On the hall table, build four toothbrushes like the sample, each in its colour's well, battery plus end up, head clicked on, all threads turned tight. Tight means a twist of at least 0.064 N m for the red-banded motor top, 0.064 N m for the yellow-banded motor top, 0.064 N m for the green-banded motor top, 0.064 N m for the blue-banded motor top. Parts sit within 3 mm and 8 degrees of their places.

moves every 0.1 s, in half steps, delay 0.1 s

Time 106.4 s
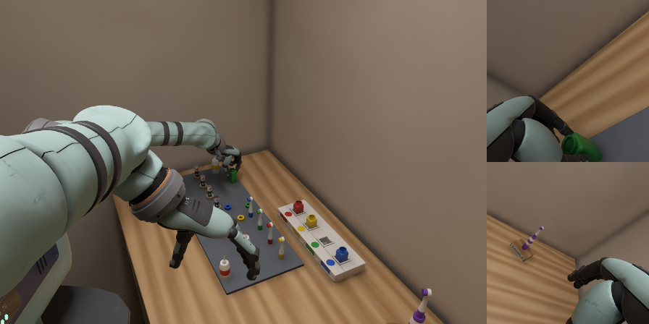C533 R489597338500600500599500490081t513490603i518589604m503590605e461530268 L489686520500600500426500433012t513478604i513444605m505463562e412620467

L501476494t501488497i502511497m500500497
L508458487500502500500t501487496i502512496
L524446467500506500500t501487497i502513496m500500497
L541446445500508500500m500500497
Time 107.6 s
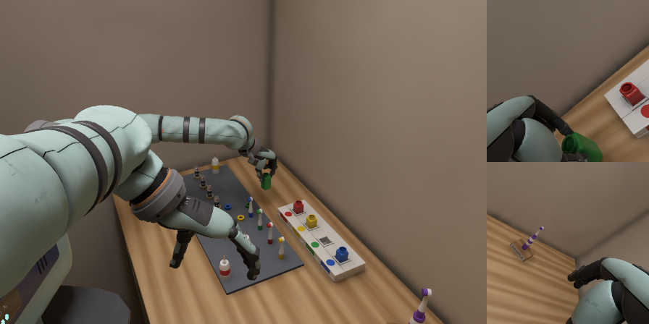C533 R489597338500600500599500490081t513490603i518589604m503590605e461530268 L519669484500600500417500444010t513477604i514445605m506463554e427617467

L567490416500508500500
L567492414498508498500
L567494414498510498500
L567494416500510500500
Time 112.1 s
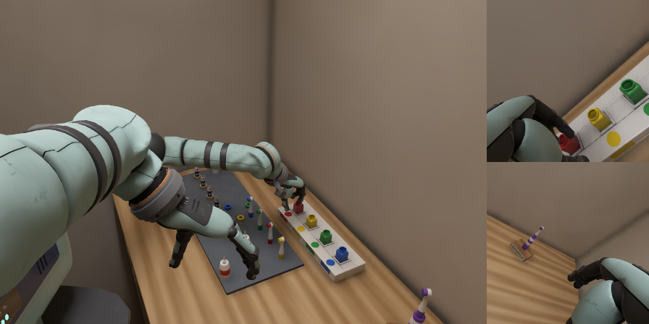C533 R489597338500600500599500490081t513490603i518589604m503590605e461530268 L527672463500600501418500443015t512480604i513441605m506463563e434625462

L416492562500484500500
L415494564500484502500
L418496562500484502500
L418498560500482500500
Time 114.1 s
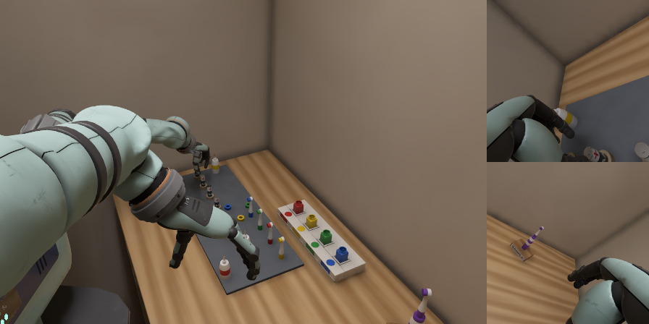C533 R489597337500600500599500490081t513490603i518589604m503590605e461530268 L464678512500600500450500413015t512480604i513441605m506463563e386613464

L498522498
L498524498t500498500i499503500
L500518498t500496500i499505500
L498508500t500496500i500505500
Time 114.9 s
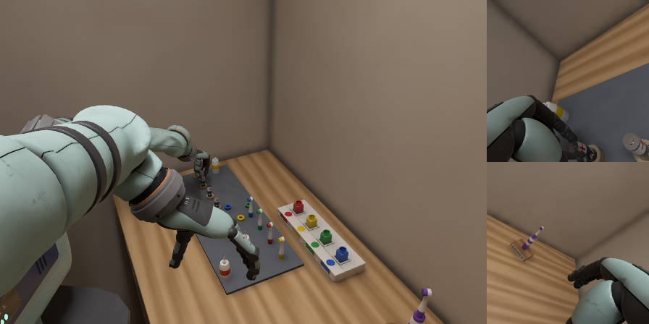C533 R489597337500600500599500490081t513490603i518589604m503590605e461530268 L464684512500600500450500413005t513474604i513450606m506463563e388617463

Lt500498499i500504499
Lt501494498i502507497m500500498
L498494498t501489496i502511495m500500497
L498476498500502500500i501509496
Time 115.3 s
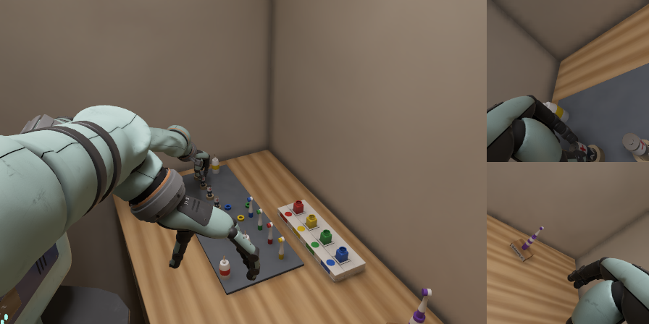C533 R489597338500600500599500490081t513490603i518589604m503590605e461530268 L464683512500600500450500413004t513473604i514452605m506463561e387616463

L502458496500504500500t501489497i501510497m500500497
L524450485500512500500
L550448472500520500500m500500497
L567456464500526500500
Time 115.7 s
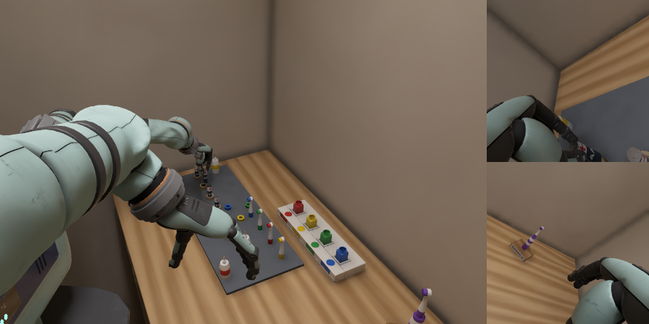C533 R489597337500600500599500490081t513490603i518589604m503590605e461530268 L470674509500600500442500418003t513473604i513451606m506463558e389611465

L580468460500528500500
L584478454498528500500i502511496m500500498
L584484454498528500500
L584486454500528500500
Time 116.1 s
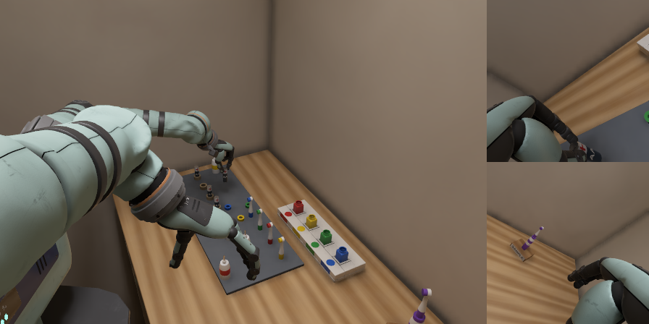C533 R489597338500600500599500490081t513490603i518589604m503590605e461530268 L488669500499600500426499432003t513473604i513451606m506463556e400608469

L584486454500528498500m500500498
L584488454498528498500
L584490454500530500500
L584492454500530500500
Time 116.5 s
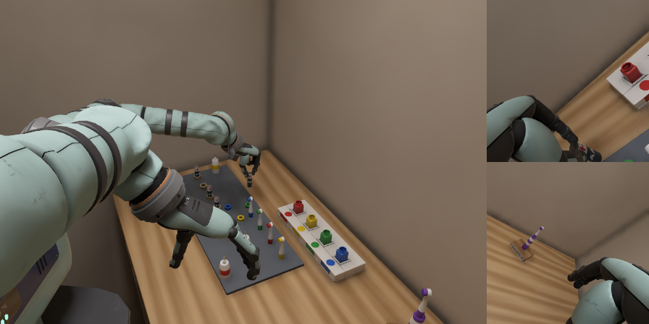C533 R489597338500600500599500490081t513490603i518589604m503590605e461530268 L508668490499600500413499450003t513473604i513451605m506463554e415609470

L584492454498528498500
L584494454498528498500
L582494454500528498500
L576494457500526498500
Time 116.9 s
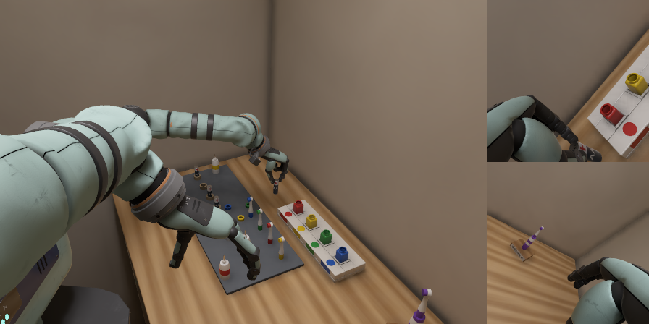C533 R489597338500600500599500490081t513490603i518589604m503590605e461530268 L527667480499600500405499470003t513473604i513451605m506463554e432614467

L565496462500522498500
L546500473500516500500
L527502481500510500500
L511500489500504498500
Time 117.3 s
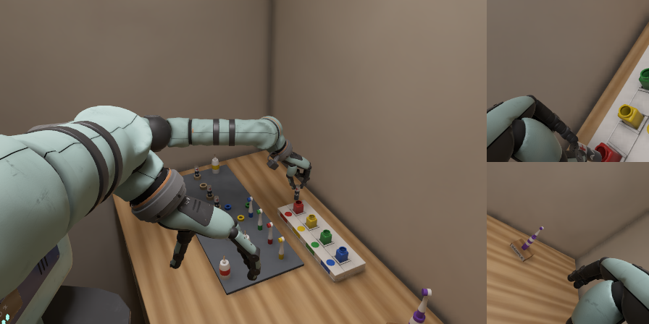C533 R489597337500600500599500490081t513490603i518589604m503590605e461530268 L538668474499600500401499483003t513473604i513451605m506463554e443617463

hold
hold
hold
L496500500500500496500
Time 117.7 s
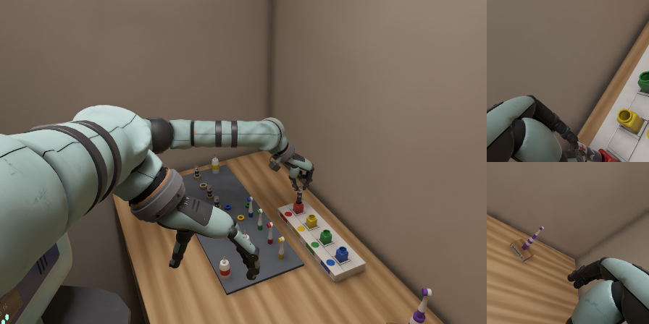C533 R489597338500600500599500490081t513490603i518589604m503590605e461530268 L539668474500600500401500483003t513473604i513451605m506463554e443618463

L496506500
L496510498500500498500
L498510498
hold
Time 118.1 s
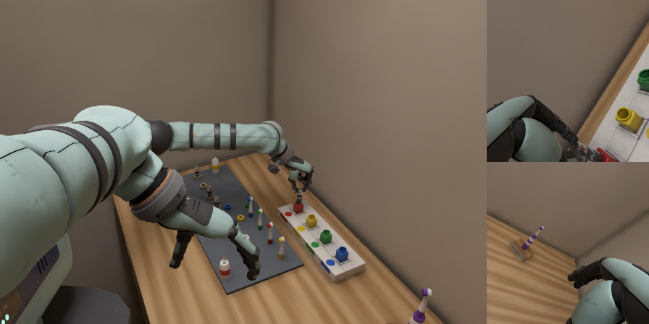C533 R489597338500600500599500490081t513490603i518589604m503590605e461530268 L539671474502600500401502483003t513473604i513451605m506463554e442619462

hold
L496496498
hold
L498498500
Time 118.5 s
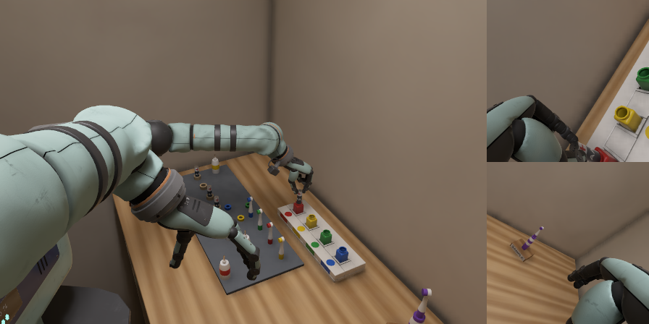C533 R489597338500600500599500490081t513490603i518589604m503590605e461530268 L539671474502600500401502483003t513473604i513451605m506463554e442619462

L498510500
L498522498
L498526498
L496526498
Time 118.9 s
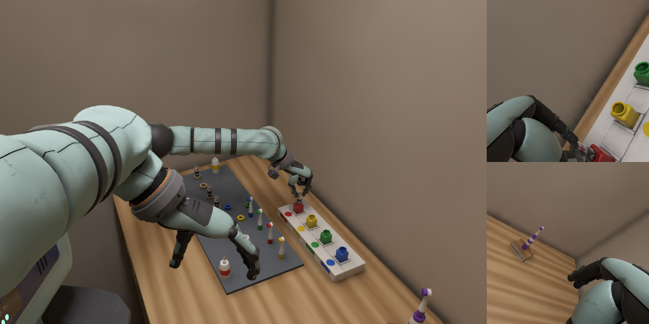C533 R489597338500600500599500490081t513490603i518589604m503590605e461530268 L539676474502600500401502483003t513473604i513451605m506463554e443622461

L496520498
L496514498
L498506498
hold
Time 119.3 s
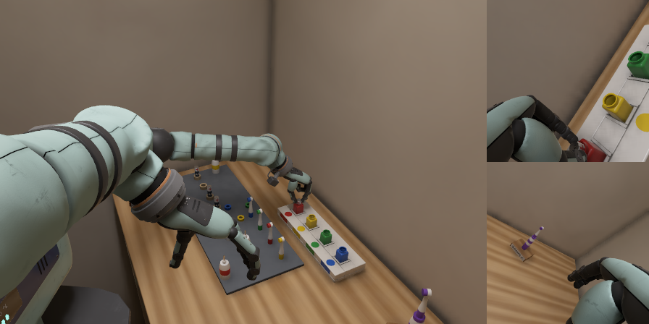C533 R489597338500600500599500490081t513490603i518589604m503590605e461530268 L539680474502600500401502483003t513473604i514452605m506463554e443624460

hold
Lt502492498i501508497m500499499
L498494498t500497499i500503499m500500499
Lt500501500i500499500m500501500
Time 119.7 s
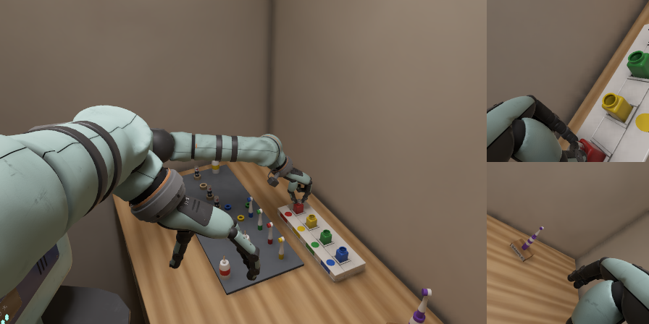C533 R489597338500600500599500490081t513490603i518589604m503590605e461530268 L539680474502600500401502483004t513473604i513451605m506462553e443624460

Lt500501500i500499500m500501501
Lt500502500i500498500
Lt500502500i500498500
Lt500505500i500493500m500500501
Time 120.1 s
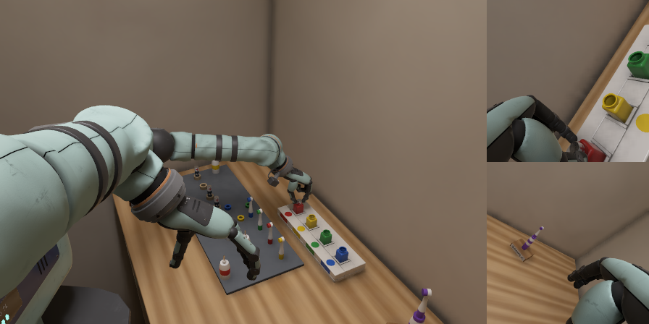C533 R489597338500600500599500490081t513490603i518589604m503590605e461530268 L539680474502600500401502483007t513476604i513449606m506463554e443624460

Lt500504500m500500503
Lt500502500
L496494500m499500505
L490482503500498500500t500501500i499498500m499500505
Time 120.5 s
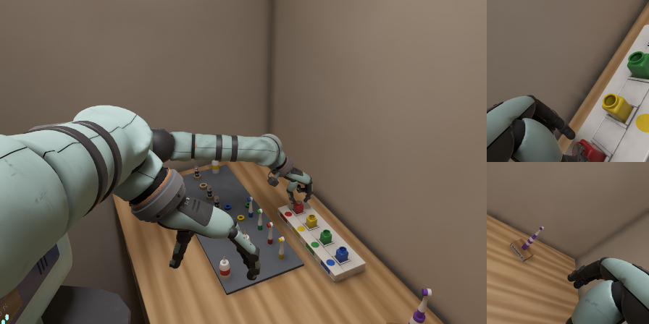C533 R489597338500600500599500490081t513490603i518589604m503590605e461530268 L539680474502600500401502483013t512479604i513443606m506463557e443624460

L479472509500494500500m500500502
L452478526500486500500m500500502
L428488545500478500500m500500502
L415494552500474500500
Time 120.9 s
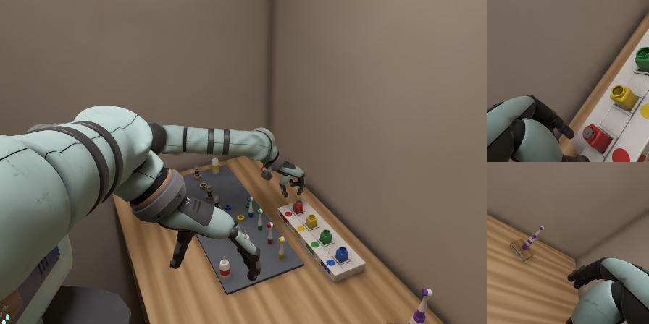C533 R489597337500600500599500490081t513490603i518589604m503590605e461530268 L529676480502600500404502473015t512480604i512441606m505464561e434619465

L410494555500472500500
L408494555500472500500
L408496555500474502500e432480512
L410496555500474502500
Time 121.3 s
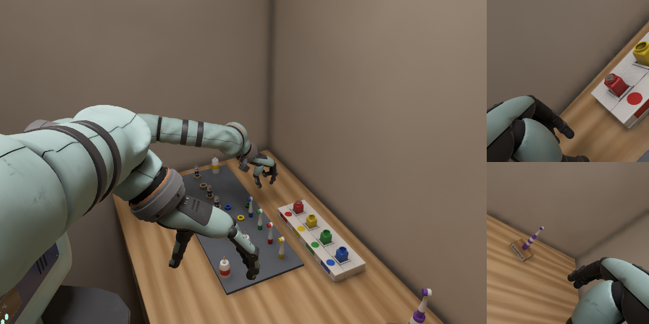C533 R489597338500600500599500490081t513490603i518589604m503590605e461530268 L509676493502600500411501454015t512480604i512441606m505464562e417614469

L410496555500472502500
L408496555500472502500
L410496555500472500500
L410496555502472500500
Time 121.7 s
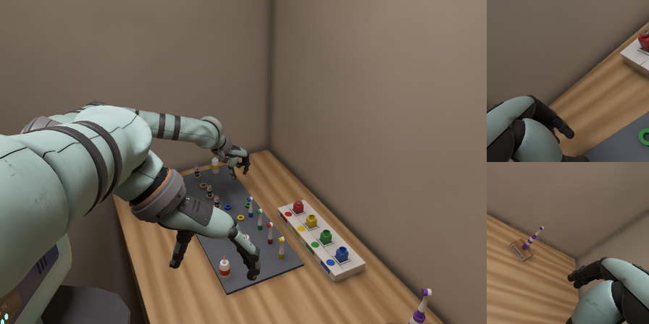C533 R489597338500600500599500490081t513490603i518589604m503590605e461530268 L490676506501600500423501436015t512480604i512441606m505464562e404609469

L408498555502472502500
L408498555500472502500
L411498553500472502500
L419496550500474502500
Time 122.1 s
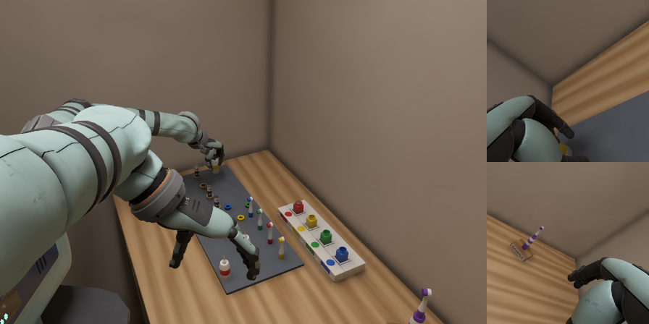C533 R489597338500600500599500490081t513490603i518589604m503590605e461530268 L470676518500600500439500421015t512480604i512441606m505464562e393607468

L428496543500478500500
L448500532502484500500
L467504518502490500500
L485502506
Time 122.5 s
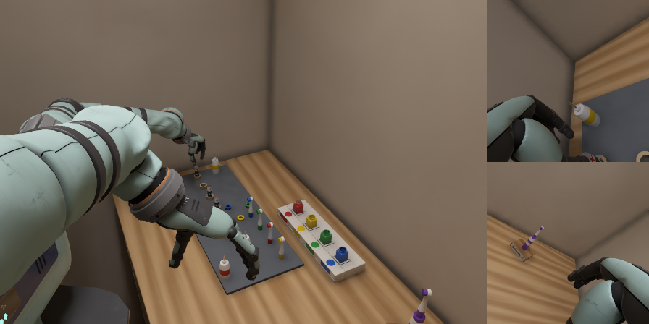C533 R489597338500600500599500490081t513490603i518589604m503590605e461530268 L458677526500600500449500414015t512480604i512441606m505464562e389607467

L494498501
hold
hold
L500506498
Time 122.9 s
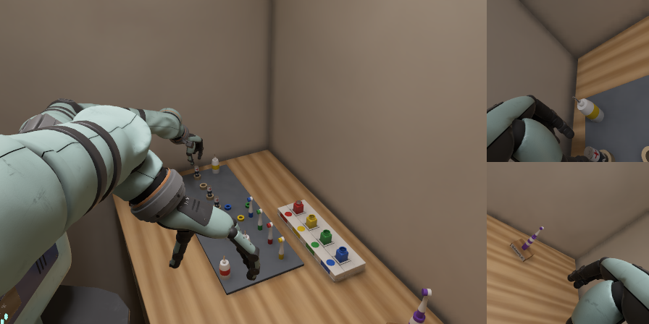C533 R489597338500600500599500490081t513490603i518589604m503590605e461530268 L458677526500600500449500414015t512480604i512441606m505464562e388607466

L500514498
L498522498
L498524498t500497500i500504500
L498518498t500495500i500507500
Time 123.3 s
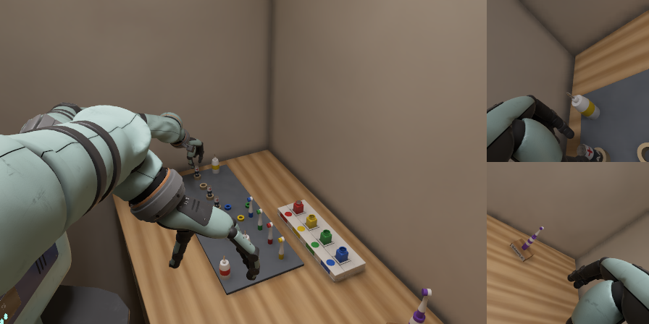C533 R489597338500600500599500490081t513490603i518589604m503590605e461530268 L458682526500600500449500414014t512479604i512441606m505464562e390610466

L498508498
Lt500496500i501507500
L498498498t500496500i501507500
Lt500496500i501507500
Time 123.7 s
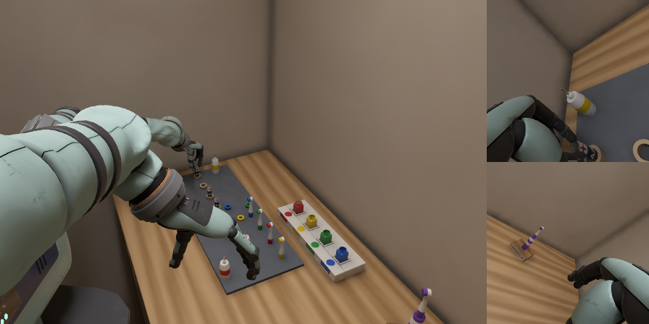C533 R489597338500600500599500490081t513490603i518589604m503590605e461530268 L458684526500600500449500414005t513474604i513450606m505464562e390611466

Lt500499500i500503499
Lt501496498i501506497
Lt501491497i502510496m500500498
Lt501488496i502511496m500500497
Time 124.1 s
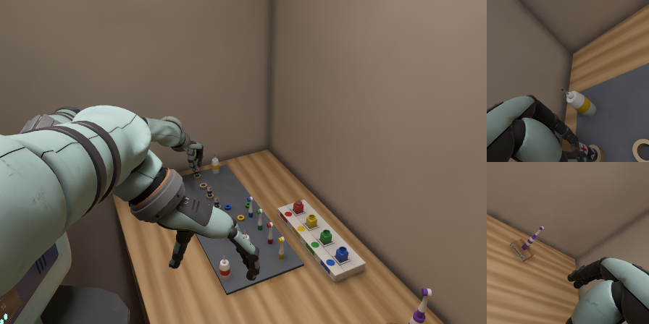C533 R489597338500600500599500490081t513490603i518589604m503590605e461530268 L458684526500600500449500414004t513474604i514452605m505463562e390611466

hold
L498484498m500500497
L500466496
L514452486500504500500m500500497
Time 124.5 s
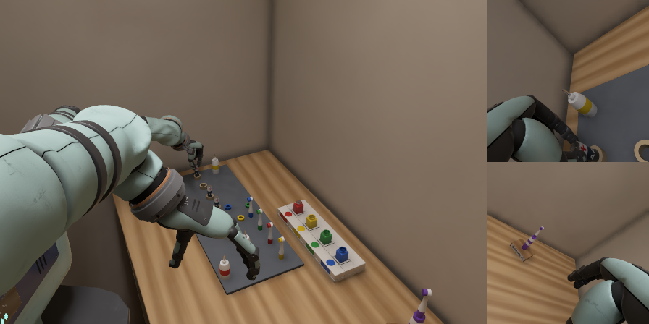C533 R489597338500600500599500490081t513490603i518589604m503590605e461530268 L458681526500600500449500414003t512473604i514452605m505463558e389609466

L538450469500512500500
L558456453500520500500
L572466441500522500500m500500498
L578476437500522500500
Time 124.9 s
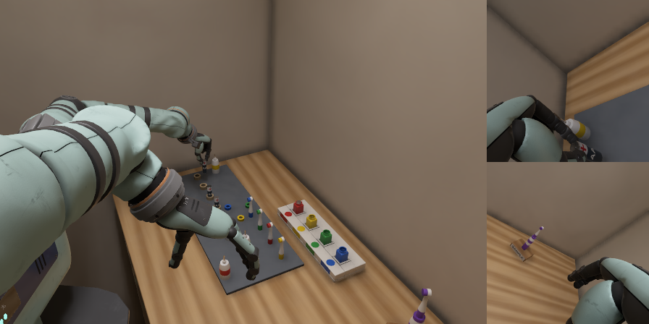C533 R489597337500600500599500490081t513490603i518589604m503590605e461530268 L470672517500600500439500421003t512473604i514452605m505463556e392605468

L578482437498524500500
L581484436498524500500t502490497m500499498
L579486435500522500500
L579488435500522500500
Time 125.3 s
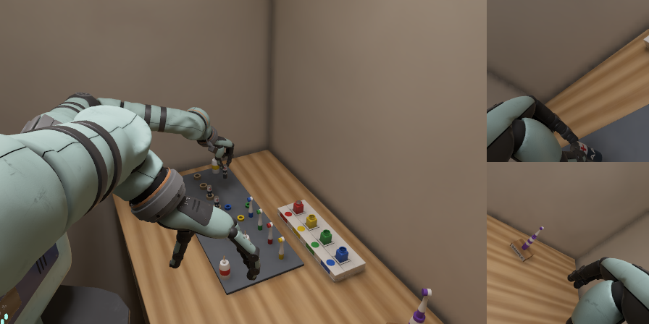C533 R489597338500600500599500490081t513490603i518589604m503590605e461530268 L488669503500600500426500433004t513474604i514452605m505462553e401604470

L579490435498524500500
L579490435498524498500
L578492437500522498500
L578492437500522500500
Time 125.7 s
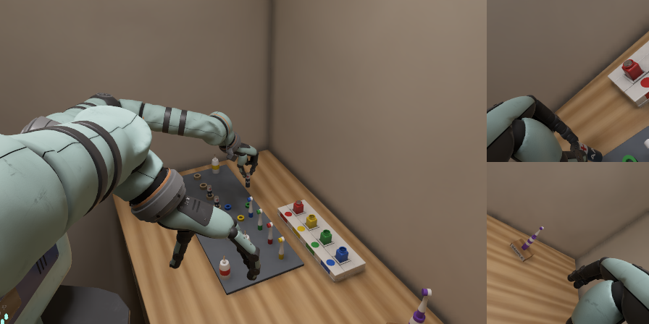C533 R489597338500600500599500490081t513490603i518589604m503590605e461530268 L506668490500600500415500447004t513474604i514452605m505462553e414606471

L579492435498522500500
L579492435498524498500
L578494437500524498500
L578496437500522500500
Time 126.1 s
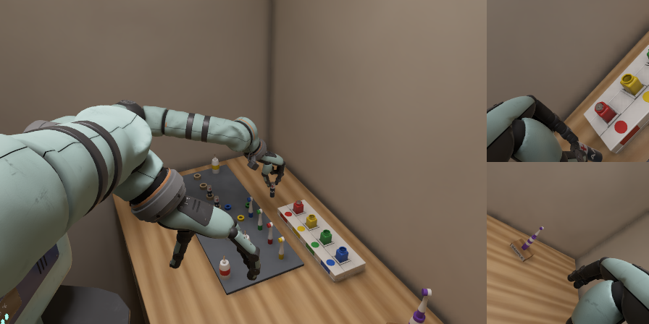C533 R489597338500600500599500490081t513490603i518589604m503590605e461530268 L524668476499600500407500462004t513474604i514452605m505462553e429611469

L579494435498522500500
L574494439500522498500
L568494444500520498500
L552498456500514498500
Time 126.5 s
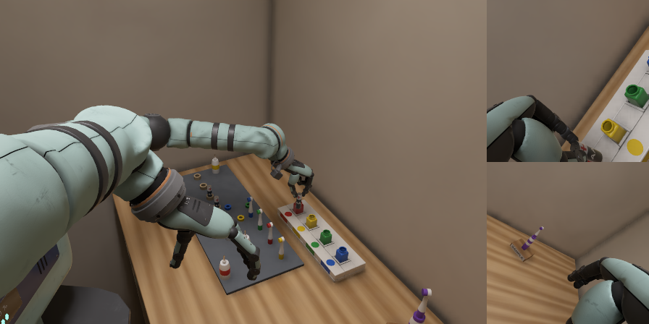C533 R489597338500600500599500490081t513490603i518589604m503590605e461530268 L541667463499600500402499478004t513474604i514452605m505462553e445617462

L534502470500510498500
L516500482500506498500
hold
L498496498
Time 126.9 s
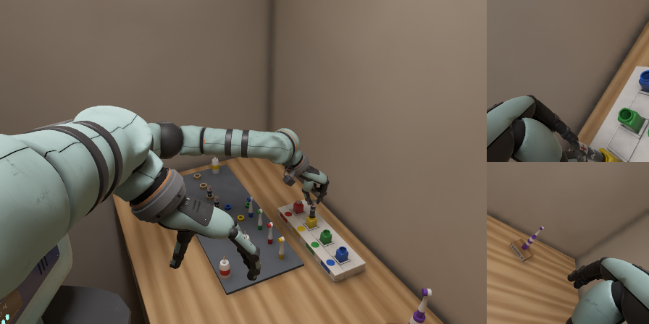C533 R489597338500600500599500490081t513490603i518589604m503590605e461530268 L546668458500600500401500483004t513474604i514452605m505462553e449619459

hold
hold
L498502500
L498506500500500498500
L498508500
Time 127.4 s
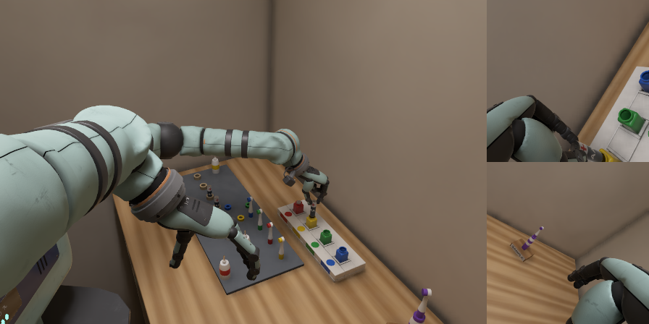C533 R489597337500600500599500490081t513490603i518589604m503590605e461530268 L546669459500600500401500483004t513474604i514452605m505462553e449620459

L496508500
L496504498
hold
L498496498
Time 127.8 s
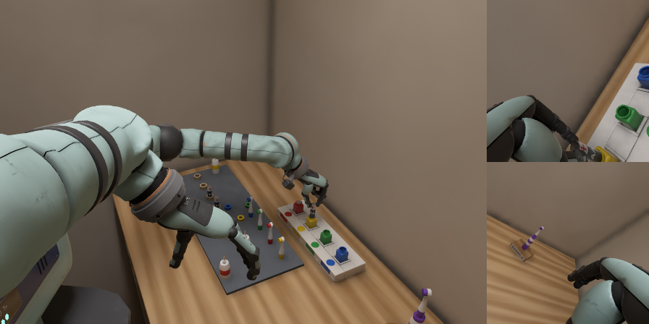C533 R489597338500600500599500490081t513490603i518589604m503590605e461530268 L546671459501600500401501483004t513474604i514452605m505462553e449621458

hold
L498498498
L498510498
L496522500
L496528500
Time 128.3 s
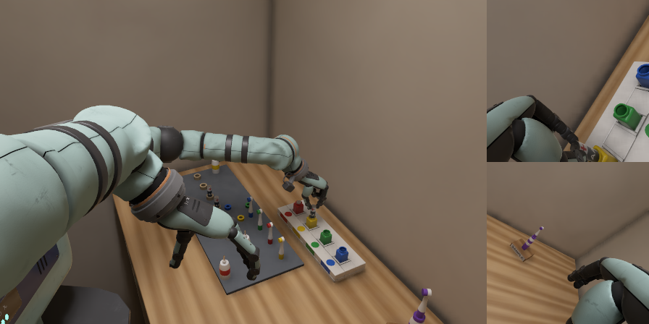C533 R489597338500600500599500490081t513490603i518589604m503590605e461530268 L546674459501600500401501483004t513474604i514452605m505462553e449622458

L498526498
L498520498
L498514498
hold
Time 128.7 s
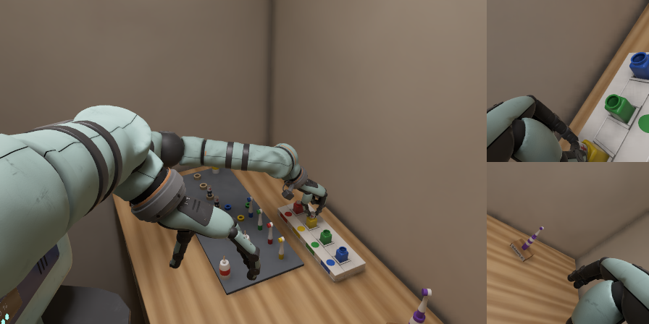C533 R489597338500600500599500490081t513490603i518589604m503590605e461530268 L546680459501600500401501483004t513474604i514452605m505462553e450625456

hold
hold
Lt501492498i501508498
Lt500497499i500503499
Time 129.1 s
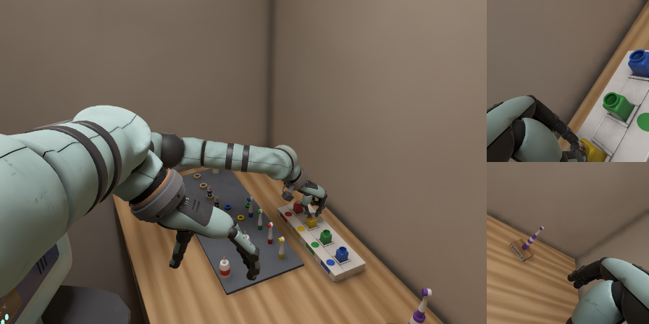C533 R489597338500600500599500490081t513490603i518589604m503590605e461530268 L546680459501600500401501483004t513474604i514452606m505462553e450625456

L498494498t500501500i500499500
Lt500501500
Lt500502500i500498500
Lt500502500i500498500
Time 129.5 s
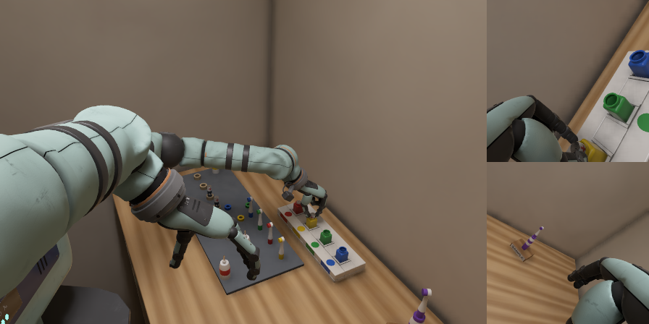C533 R489597338500600500599500490081t513490603i518589604m503590605e461530268 L546680459501600500401501483007t513475604i513450606m505462553e450625456

Lt500505500i499494500m500500501
Lt500504500i499494499m500499503
Lt500501500m500501506
Li500497500m500501503
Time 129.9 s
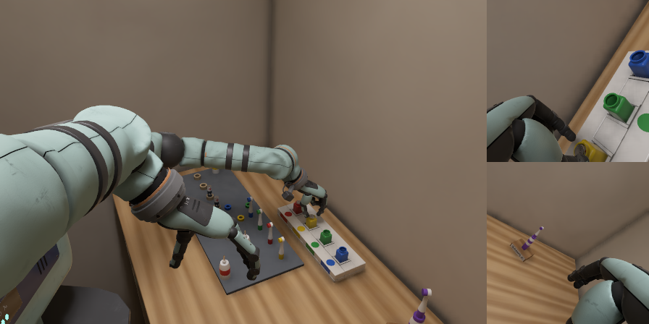C533 R489597338500600500599500490081t513490603i518589604m503590605e461530268 L546680459501600500401501483014t513479604i513444605m505462556e450625456

L496490500m500501505
L496478500m500501503
L498462498m500501503
L498448498m500500502
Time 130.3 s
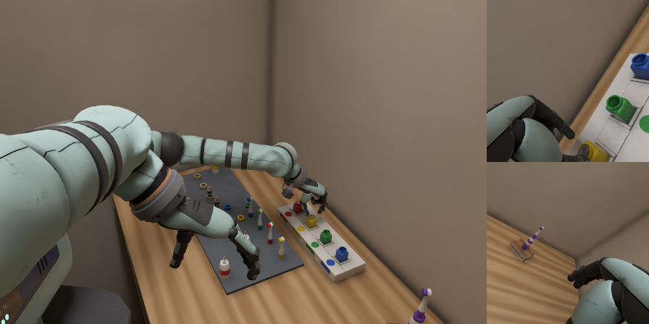C533 R489597338500600500599500490081t513490603i518589604m503590605e461530268 L546676459501600500401501483013t513478604i513442605m505464561e449623457

L498448498
L498458498
L498472498
hold
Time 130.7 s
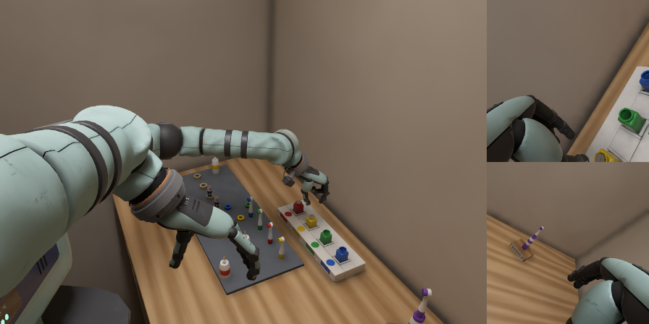C533 R489597337500600500599500490081t513490603i518589604m503590605e461530268 L546668459501600500401501483013t513478604i513442605m505464562e449619459

hold
hold
hold
L501492494500502498500e503522488
L503490490e505546474
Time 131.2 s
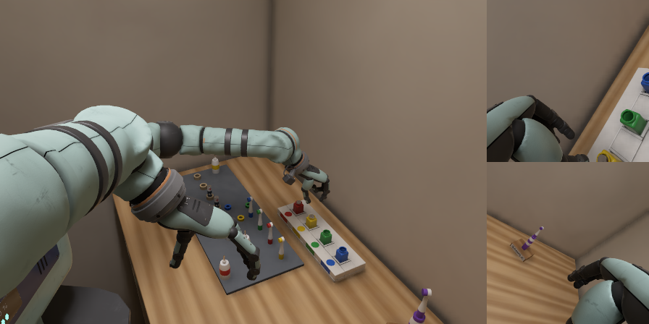C533 R489597338500600500599500490081t513490603i518589604m503590605e461530268 L547667459501600500401501483013t513478604i513442605m505464562e449621458

L500494496e506558465
L496498501500498500500e505554462
L492500503e503536472
Le501514488
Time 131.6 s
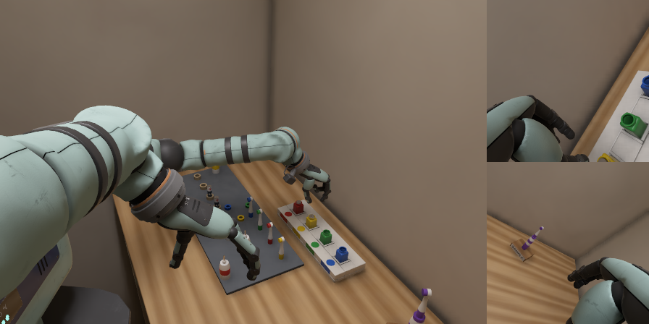C533 R489597337500600500599500490081t513490603i518589604m503590605e461530268 L547667458501600500401501483013t513478604i513442605m505464562e450631452

L496498500
hold
hold
L492484501500498500500t500502500i500499500
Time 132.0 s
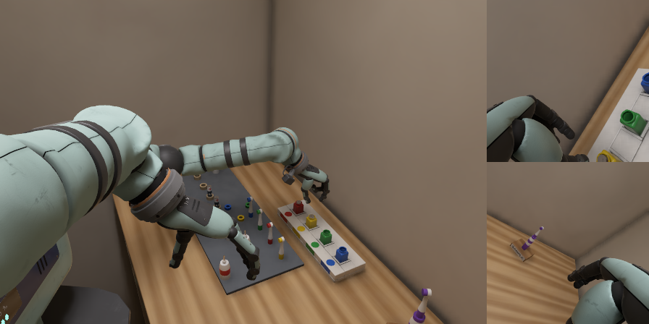C533 R489597338500600500599500490081t513490603i518589604m503590605e461530268 L546667459501600500401501483013t513478604i513442605m505464562e450632451

L481474508500496500500
L455480521500490500500
L429490533500484500500
L414494540500482500500
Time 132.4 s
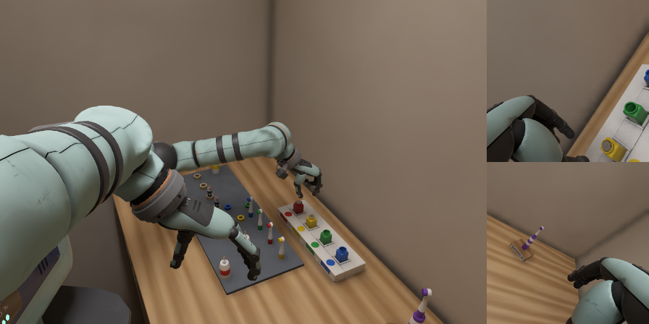C533 R489597337500600500599500490081t513490603i518589604m503590605e461530268 L537664463501600500403501476015t513480604i513441605m505464562e441631456

L412496543500482502500
L412498543500480502500e423500519
L412498541500480502500e424502513
L412498541500480502500
